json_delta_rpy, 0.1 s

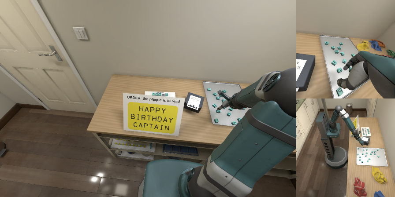R 512 -237 121, 14 22 -97, 63 -77 -9, 20, tips 15 23 124, 15 71 125, 6 43 74. Base. Camera 16 182 747, 63 7 -77, 12 -99 0

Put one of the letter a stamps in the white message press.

{"arm": {"position": {"x": -9.5, "y": -26.5, "z": -6.5}, "rotation": {"roll": 0.3, "pitch": -0.2, "yaw": -3.7}}}
